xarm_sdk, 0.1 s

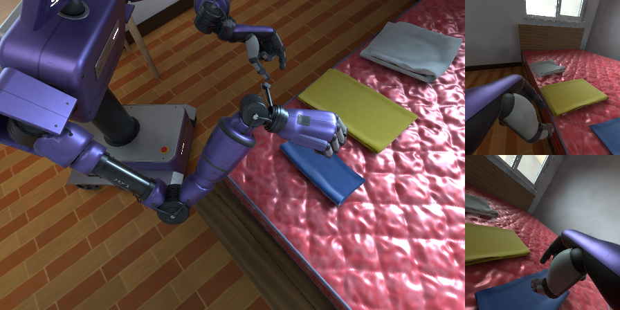R 1032 -228 530, 39 5 -92, 91 -16 38, 33, tips 26 41 218, 27 124 219, 11 76 130, -17 70 116, -37 68 104. L 838 107 578, 41 -44 -80, -74 -67 -1, 33, tips 26 -40 218, 27 -123 220, 11 -76 130, -17 -70 116, -37 -68 104. Camera 836 -744 1363, -16 48 -86, 99 8 -13
right.set_servo_cartesian([1031.9, -227.8, 529.8, 157.6, -6.0, 82.7])
right.set_gripper_position(168)
right.move_thumb(26.4, 40.5, 217.5)
right.move_index(26.5, 123.8, 219.4)
right.move_middle(11.0, 76.0, 129.7)
right.move_ring(-17.0, 70.1, 115.6)
right.move_little(-37.3, 68.4, 104.2)
left.set_servo_cartesian([837.8, 107.4, 577.8, -179.2, -36.9, -48.4])
left.set_gripper_position(167)
left.move_thumb(25.8, -40.4, 218.1)
left.move_index(26.9, -123.2, 219.9)
left.move_middle(10.8, -76.0, 130.3)
left.move_ring(-17.1, -70.4, 115.5)
left.move_little(-37.2, -67.9, 104.3)

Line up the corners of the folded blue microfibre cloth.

right.set_servo_cartesian([1011.9, -213.4, 527.4, 160.5, -11.4, 76.7])
right.move_thumb(26.5, 40.4, 217.5)
right.move_index(26.8, 123.0, 219.4)
right.move_middle(10.9, 76.3, 130.2)
right.move_little(-36.9, 68.4, 103.6)
left.set_servo_cartesian([835.2, 111.0, 575.4, -179.4, -36.0, -48.2])
left.move_thumb(25.8, -40.1, 218.1)
left.move_index(26.4, -123.4, 219.9)
left.move_middle(10.0, -76.0, 130.5)
left.move_ring(-17.2, -70.3, 115.6)
left.move_little(-37.1, -68.2, 103.4)
